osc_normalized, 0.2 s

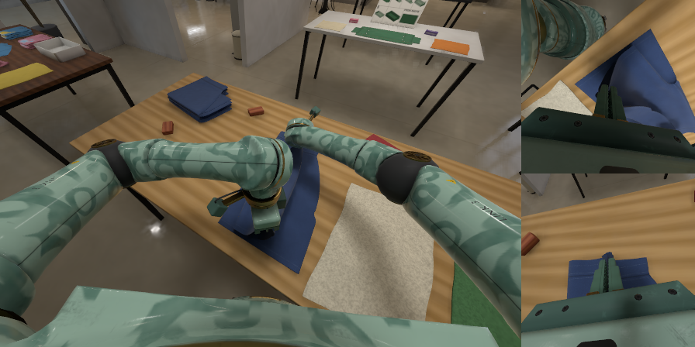R 704 -113 914, 71 -20 -67, -31 -95 -4, 4. L 301 17 999, -1 -1 -100, 97 25 -1, 3. Base. Camera 122 6 1421, 60 5 -80, 8 -100 0

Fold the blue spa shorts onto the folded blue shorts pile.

[0.014, 0.029, 0.038, 0.038, -0.030, -0.014, 1.00, 0.042, 0.091, 0.113, -0.002, -0.005, 0.059, 0.98, 0.000, 0.000, 0.000]
